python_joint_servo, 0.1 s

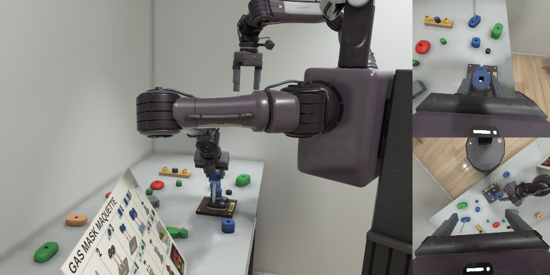R joints 155 15 -125 93 -80 61 153, 443 -92 442, -1 0 -100, 0 100 0, 110. L joints 88 51 -105 119 -33 -11 -91, 476 24 139, 33 -58 -75, -86 -50 1, 40. Torso joints 714. Base. Camera -264 904 536, 65 -73 -22, -74 -67 3
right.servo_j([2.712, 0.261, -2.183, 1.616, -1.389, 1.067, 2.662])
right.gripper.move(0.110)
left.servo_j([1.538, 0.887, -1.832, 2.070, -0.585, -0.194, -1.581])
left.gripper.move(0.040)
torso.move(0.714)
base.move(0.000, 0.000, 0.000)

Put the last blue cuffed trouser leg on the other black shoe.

left.servo_j([1.519, 0.884, -1.841, 2.060, -0.564, -0.201, -1.601])
left.gripper.move(0.030)
